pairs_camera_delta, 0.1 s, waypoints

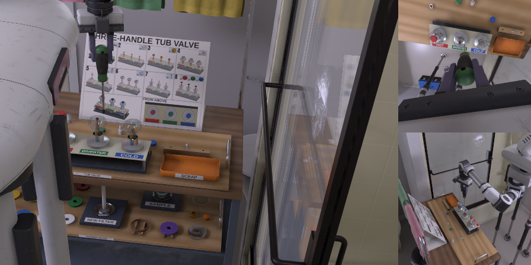R -256 -201 1296, -7 86 51, 95 -10 29, 31. Base. Camera 1700, 7 -85 -52

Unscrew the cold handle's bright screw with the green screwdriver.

position x=+9 y=+1 z=+1 rotation rx=-2.1 ry=+28.0 rz=+17.1 grip=-9 | base forward=+1 left=-1 turn_left=+0.0
